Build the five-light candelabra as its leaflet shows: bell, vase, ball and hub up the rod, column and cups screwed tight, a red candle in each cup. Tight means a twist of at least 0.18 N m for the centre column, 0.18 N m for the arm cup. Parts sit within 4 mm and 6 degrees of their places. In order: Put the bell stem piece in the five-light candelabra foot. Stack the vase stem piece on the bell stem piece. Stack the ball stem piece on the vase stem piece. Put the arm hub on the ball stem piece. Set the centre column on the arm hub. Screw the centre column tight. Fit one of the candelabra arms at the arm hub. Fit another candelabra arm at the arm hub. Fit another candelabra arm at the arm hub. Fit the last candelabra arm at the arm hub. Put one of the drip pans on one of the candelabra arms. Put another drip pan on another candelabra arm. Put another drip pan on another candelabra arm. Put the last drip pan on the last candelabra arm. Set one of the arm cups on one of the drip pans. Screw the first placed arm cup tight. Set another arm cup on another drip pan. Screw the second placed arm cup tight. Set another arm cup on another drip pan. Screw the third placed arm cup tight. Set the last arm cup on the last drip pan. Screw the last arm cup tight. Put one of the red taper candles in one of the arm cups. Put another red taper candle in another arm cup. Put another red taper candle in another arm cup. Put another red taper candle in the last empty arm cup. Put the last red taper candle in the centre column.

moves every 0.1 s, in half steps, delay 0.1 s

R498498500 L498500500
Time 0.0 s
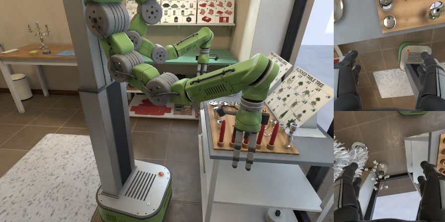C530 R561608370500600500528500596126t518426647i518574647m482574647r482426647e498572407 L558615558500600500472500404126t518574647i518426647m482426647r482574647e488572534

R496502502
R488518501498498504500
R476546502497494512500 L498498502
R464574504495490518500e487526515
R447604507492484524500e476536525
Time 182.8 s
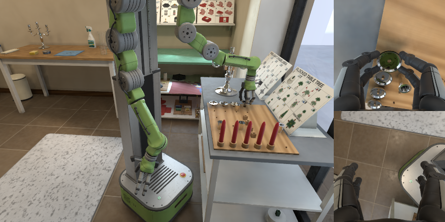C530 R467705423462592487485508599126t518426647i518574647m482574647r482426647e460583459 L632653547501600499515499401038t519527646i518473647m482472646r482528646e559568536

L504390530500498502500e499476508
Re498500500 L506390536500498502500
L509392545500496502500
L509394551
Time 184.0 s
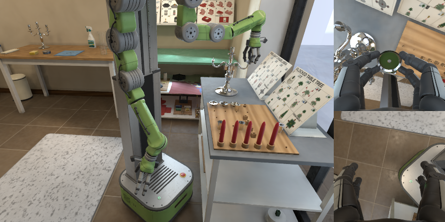C530 R467705423462592487485508599126t518426647i518574647m482574647r482426647e460583459 L638593575501600500520500402038t519527646i518473647m482472646r482528646e567546546

hold
hold
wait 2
B498497500
B491488500
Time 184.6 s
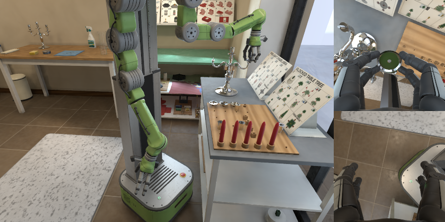C530 R467705423462592487485508599126t518426647i518574647m482574647r482426647e460583459 L638593575500600500520500402038t519527646i518473647m482472646r482528646e567545547

B482474500
B474462500
B470455500
L484488495 B468453500
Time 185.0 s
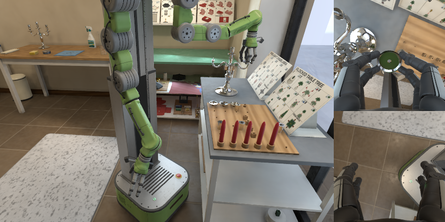C530 R457705421462591487485508599126t518426647i518574647m482574647r482426647e449583457 L628594573500600500520500402038t519527646i518473647m482472646r482528646e556545543

B470456501
B476464501
B485477500
B494491500
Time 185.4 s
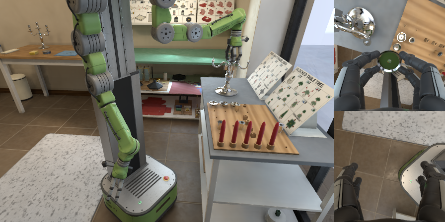C530 R434706414463592487485508599126t518426647i518574647m482574647r482426647e428583451 L603591566501600500521500402038t519527646i518473647m482472646r482528646e535545538

hold
hold
hold
hold
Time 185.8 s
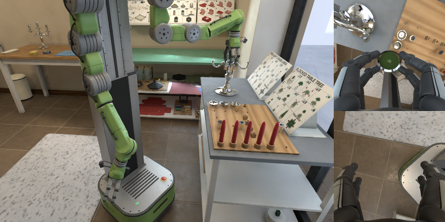C530 R433705414462592487485508599126t518426647i518574647m482574647r482426647e426583450 L603593566500600500521500402038t519527646i518473647m482472646r482528646e533545537

hold
L479492521
L473496550
L465500578
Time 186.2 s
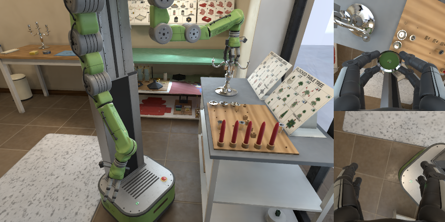C530 R432706414463592487485508599126t518426647i518574647m482574647r482426647e426583450 L602592567501600500521500402038t519527646i518473647m482472646r482528646e532545538

L456500591
L449496599
L447494599
L446494597e491504544
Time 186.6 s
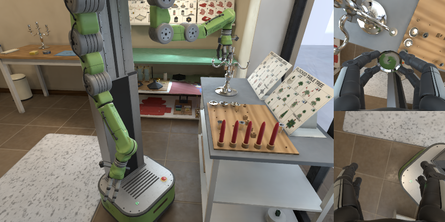C530 R433705414462592487485508599126t518426647i518574647m482574647r482426647e426583450 L593592585500600499521499402038t519527646i518473647m482472646r482528646e529545544

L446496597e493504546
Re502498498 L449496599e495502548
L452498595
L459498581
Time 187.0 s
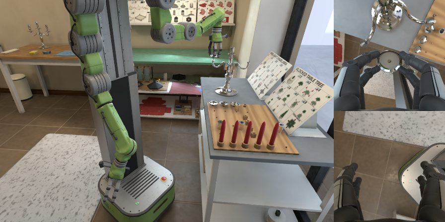C530 R432705414463592487485508599126t518426647i518574647m482574647r482426647e425583450 L583592606500600499521499402038t519527646i518473647m482472646r482528646e528545554

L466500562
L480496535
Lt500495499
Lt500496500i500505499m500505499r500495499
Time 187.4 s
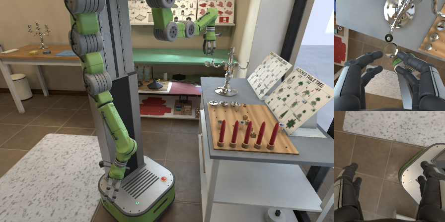C530 R432705414463592487485508599126t518426647i518574647m482574647r482426647e426583450 L576592619500600499521499402026t519522645i518480645m482479645r482521645e527543562

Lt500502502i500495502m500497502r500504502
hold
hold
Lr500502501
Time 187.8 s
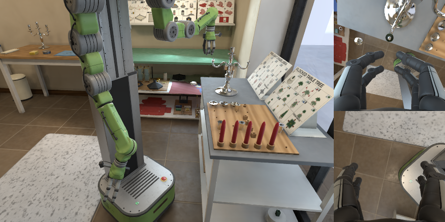C530 R432705414462592487485508599126t518426647i518574647m482574647r482426647e426583450 L576591619500600500521500402026t519522646i518480646m482479646r482521646e527543561

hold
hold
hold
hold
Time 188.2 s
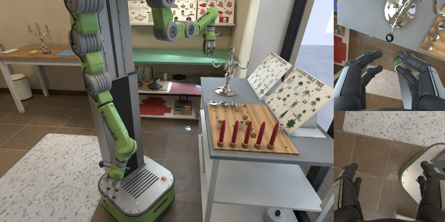C530 R432705414462592487485508599126t518426647i518574647m482574647r482426647e426583450 L576591619500600500521500402030t519523647i518477646m482478646r482523647e527543561

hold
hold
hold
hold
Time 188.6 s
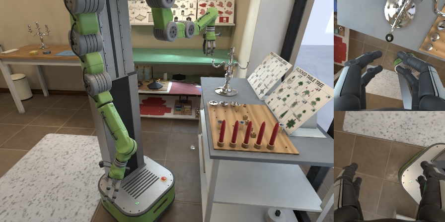C530 R432705414462592487485508599126t518426647i518574647m482574647r482426647e426583450 L576591619500600500521500402030t519523647i518477646m482478646r482523647e527543561

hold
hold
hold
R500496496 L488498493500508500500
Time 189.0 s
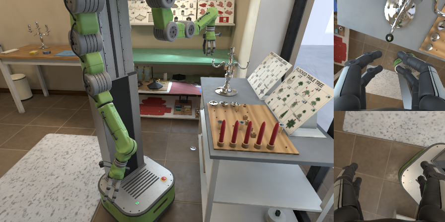C530 R432705414462592487485508599126t518426647i518574647m482574647r482426647e426583450 L576591619500600500521500402030t519523647i518477646m482478646r482523647e527543561

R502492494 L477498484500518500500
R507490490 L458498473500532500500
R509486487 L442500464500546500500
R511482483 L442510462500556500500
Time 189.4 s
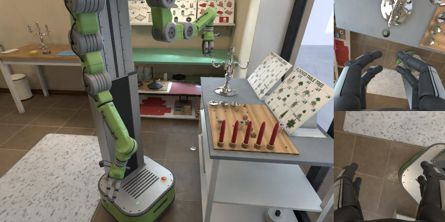C530 R433704413462592487485508599126t518426647i518574647m482574647r482426647e425583450 L572591617500600500508500400030t519523647i518477646m482478646r482523647e524545558

R511478483 L450524467500562502500t500503500i500497500m500497500r500503500
R513474479 L462540475500566502500t500508500i500491500m500491500r500509500
R516472477 L471554482498566502500t500512500i500487500m500487500r500513500
R518468475e502496500 L477558484498566502500t500510500e483552483
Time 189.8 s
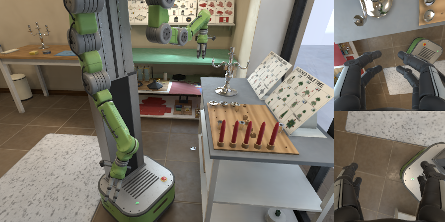C530 R436699409463592487485508599126t518426647i518574647m482574647r482426647e425582451 L562596610501600501465501406036t519526647i518474647m482475646r482525647e516553551

R520466473 L477558484500566500500i500494500
R520464469 L475556484500568500500
R520462469 L475556484500568500500
R522462467 L475556484500566500500
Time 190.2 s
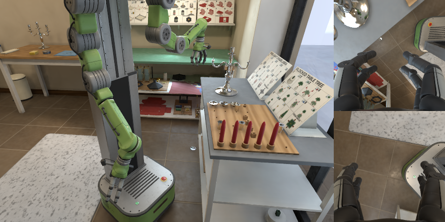C530 R440692404463592487485508599126t518426647i518574647m482574647r482426647e425580451 L557608607500600500426500433055t519536647i518465647m482465646r482536647e512563547

R522460467 L475556484500566500500
R524458466 L477556484500568500500
R524458466 L477556484502568500500
R524460467 L477556484502568500500
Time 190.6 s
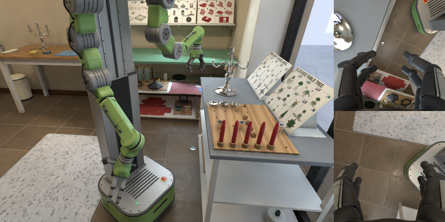C530 R445684397463592487485508599126t518426647i518574647m482574647r482426647e426579450 L552620604500600499403500476055t519536647i518465647m482464646r482536647e508570542

R522460467 L477556484500566500500
R522460467 L475556484500568500500
R522460467 L477556484500568500500
R520462469 L477556484502566500500
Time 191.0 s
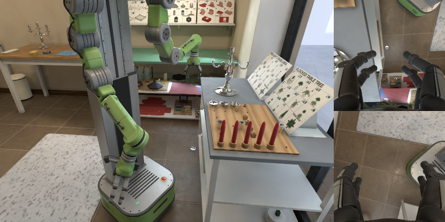C530 R450675390463592487485508599126t518426647i518574647m482574647r482426647e429578447 L547632601500600499403500524055t519536647i518465647m482464646r482536647e505576538

R520466471 L477554484502566498500
R518468473 L475556484500568500500
R516470477 L475556484500568500500
R515472479 L477556484502566500500
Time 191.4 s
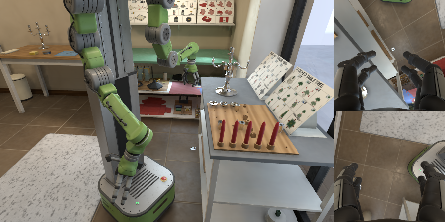C530 R454668384463592487485508599126t518426647i518574647m482574647r482426647e431576444 L543644598500600499425500566055t519536647i518465647m482464646r482536647e501579533

R513476481 L477554484502564500500
R511480483 L479548487502560500500
R509484487 L483540491500550498500
R507488490 L486528493500534498500
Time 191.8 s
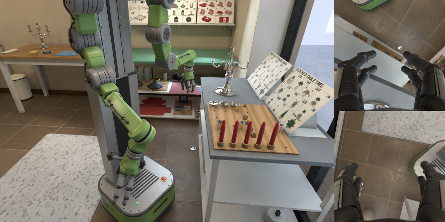C530 R457663380463592487485508599126t518426647i518574647m482574647r482426647e433575442 L538656595499600500463500593055t519536647i518465647m482464646r482536647e499582530

R505490492 L490518495500522500500
hold
L498502498
R498500500 L500498498502500500500
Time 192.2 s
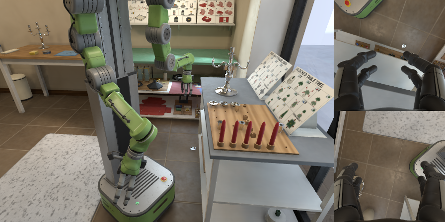C530 R458661379463592487485508599126t518426647i518574647m482574647r482426647e434575441 L536660594500600499480501598055t519536647i518465647m482464646r482536647e498582529

hold
hold
L498500500
B497505500
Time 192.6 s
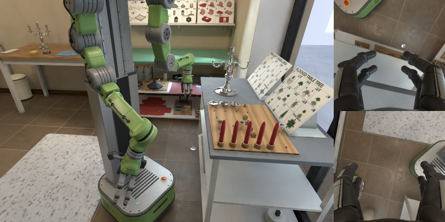C530 R458661379463592487485508599126t518426647i518574647m482574647r482426647e434575441 L537660594500600500480500598055t519536647i518465647m482464646r482536647e498582529

B491514500
B483524500
B477533500
B471542500
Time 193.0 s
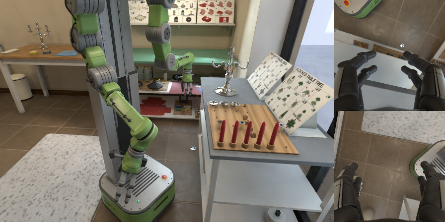C530 R459661383463592488485507599126t518426647i518574647m482574647r482426647e435575447 L537660598500600501480499598055t519536647i518465647m482464646r482536647e499582535

B467548500
B463553500
B462555500
B461557500
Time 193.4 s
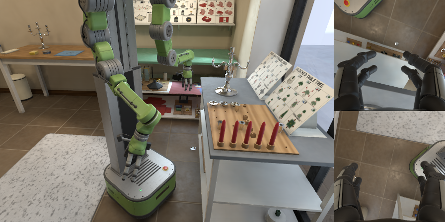C530 R461660408463592487485508599126t518426647i518574647m482574647r482426647e437575470 L539660623500600500480500598055t519536647i518465647m482464646r482536647e501582558

B463555500
B465552500
B468547500
B472540501
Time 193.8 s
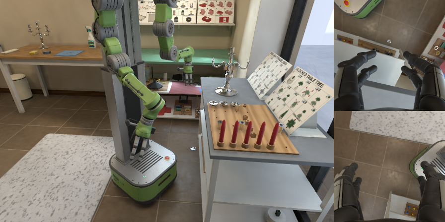C530 R464660436462592487485508599126t518426647i518574647m482574647r482426647e440575497 L542660651500600500480500598055t519536647i518465647m482464646r482536647e504582586

B477532501
B484523500
B491513499
hold
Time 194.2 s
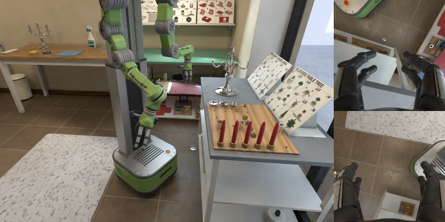C530 R466660454463592486485508599126t518426647i518574647m482574647r482426647e442575515 L544661668500600500480500598055t519536647i518465647m482464646r482536647e505582602

hold
hold
hold
hold
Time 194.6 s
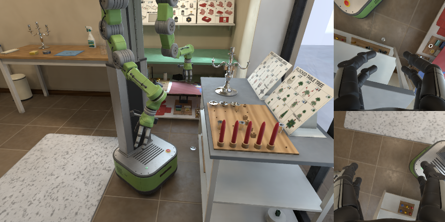C530 R466661454463592487485508599126t518426647i518574647m482574647r482426647e442575516 L544660668500600500480500598055t519536647i518465647m482464646r482536647e505582604

hold
hold
hold
hold
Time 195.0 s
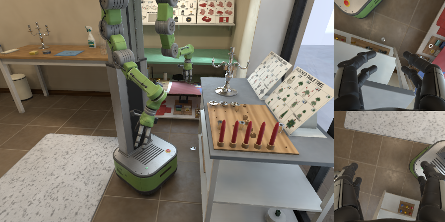C530 R466660454462592487485508599126t518426647i518574647m482574647r482426647e442575516 L544660669500600500480500598055t519536647i518465647m482464646r482536647e506582604

hold
R498502500 L498502500
R498508500e500508500 L500508500e500508500
R500516500e500516500 L500516500e500518500
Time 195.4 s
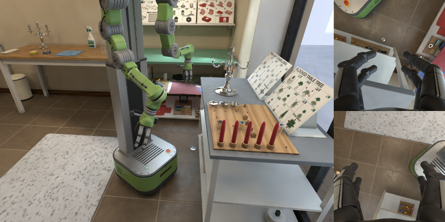C530 R466661454463592487485508599126t518426647i518574647m482574647r482426647e442575516 L544660669500600500480500598055t519536647i518465647m482464646r482536647e506582604

R500522500e500524500 L500522500e500524500
R500528500e500530502 L498526500e500530500
R498534500e500536502 L498532500e500536500
R498542500e500542500 L498540500e500542500
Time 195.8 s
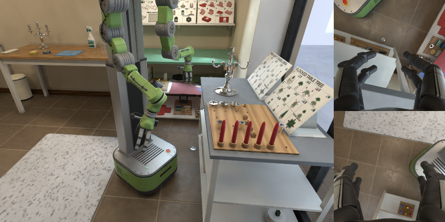C530 R466665454463592487485508599126t518426647i518574647m482574647r482426647e442579516 L544665669500600500480500598055t519536647i518465647m482464646r482536647e506587604

R498546500e500544500 L498546500e500544500
R500552500e502546498 L500552500e502544502
R500552500e502546498 L500552500e502544502
R498548500e500546500 L500548500e500544500
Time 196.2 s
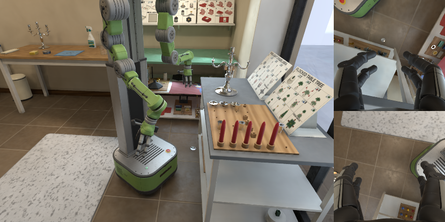C530 R466675454462592487485508599126t518426647i518574647m482574647r482426647e442589516 L544675669500600500480500598055t519536647i518465647m482464646r482536647e506596604

R498546500e500544500 L498546500e500544500
R498544500e500544500 L498544500e500544500
R500542500e500544500 L498542500e500544500
R500542500e500544500 L500542500e500544500
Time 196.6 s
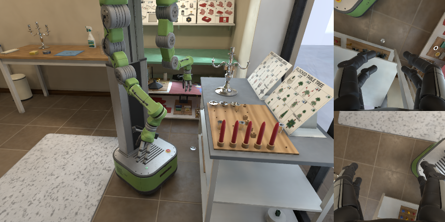C530 R466685454462592487485508599126t518426647i518574647m482574647r482426647e442598516 L544685669500600500480500598055t519536647i518465647m482464646r482536647e506605604

R500542500e500542500 L500540500e500544500
R498544500e500544500 L500542500e500544500
R498542500e500544500 L498540500e500544500
R498544500e500544500 L498542500e500544500
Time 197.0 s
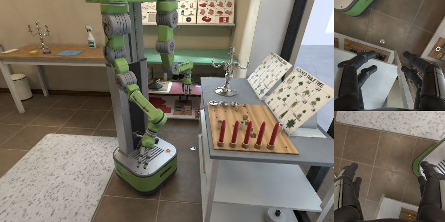C530 R466694454462592487485508599126t518426647i518574647m482574647r482426647e442607516 L544694669500600500480500598055t519536647i518465647m482464646r482536647e506614604

R500542498e500544500 L498542500e500544500
R500544500e500544500 L500544500e500544500
R500542500e500544500 L500542500e500544500
R498542500e500544500 L500542500e500544500
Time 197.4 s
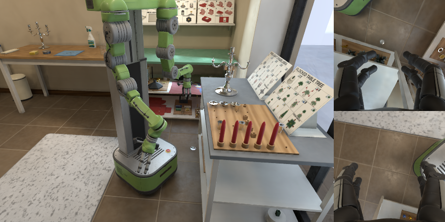C530 R466703454463592487485508599126t518426647i518574647m482574647r482426647e442616516 L544703669500600500480500598055t519536647i518465647m482464646r482536647e506624604

R498544500e500544500 L498544500e500544500
R498544500e500544500 L498544500e500544500
R500542500e500544500 L498540500e500544500
R500544500e500544500 L500542500e500544500
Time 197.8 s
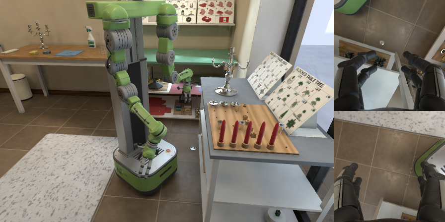C530 R466713454462592487485508599126t518426647i518574647m482574647r482426647e442625516 L544712669500600500480500598055t519536647i518465647m482464646r482536647e506633604

R500544500e500544500 L500544500e500544500
R498542500e500544500 L500542500e500544500
R500542500e500544500 L500542500e500544500
R498546500e500544500 L498546500e500544500
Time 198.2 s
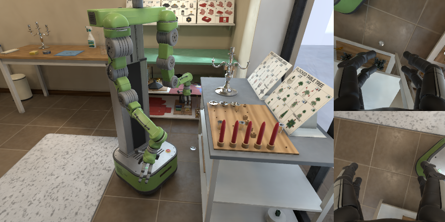C530 R466721454462592487485508599126t518426647i518574647m482574647r482426647e442635516 L544721669500600500480500598055t519536647i518465647m482464646r482536647e506642604

R500544500e500544500 L498542500e500544500
R500544500e500544500 L498542500e500544500
R500542500e500544500 L500542500e500544500
R498544500e500544500 L500544500e500544500
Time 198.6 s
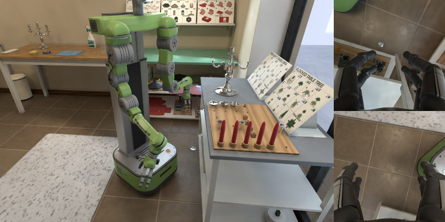C530 R466731454462592487485508599126t518426647i518574647m482574647r482426647e442644516 L544731669500600500480500598055t519536647i518465647m482464646r482536647e506651604

R498542500e500544500 L500542500e500544500
R498544500e500544500 L498542500e500544500
R500544500e500544500 L498544500e500544500
R500544500e500544500 L500544500e500544500
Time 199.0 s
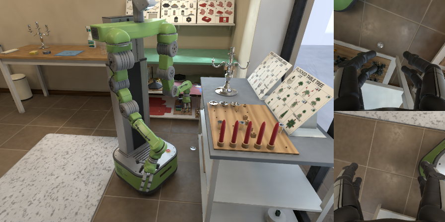C530 R466740454462592487485508599126t518426647i518574647m482574647r482426647e442653516 L544740669500600500480500598055t519536647i518465647m482464646r482536647e506660604

R500544500e500544500 L500544500e500544500
R500542500e500544500 L500542500e500544500
R498542500e500544500 L500542500e500544500
R498542500e500544500 L500540500e500544500
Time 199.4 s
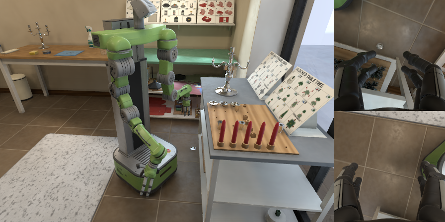C530 R466749454462592487485508599126t518426647i518574647m482574647r482426647e442662516 L544749669500600500480500598055t519536647i518465647m482464646r482536647e506670604

R500540500e500542500 L500538500e500542500
R500534500e498540502 L498534500e498542498
R500528500e498536502 L498526500e498538498
R498522500e498526502 L498520500e500528498
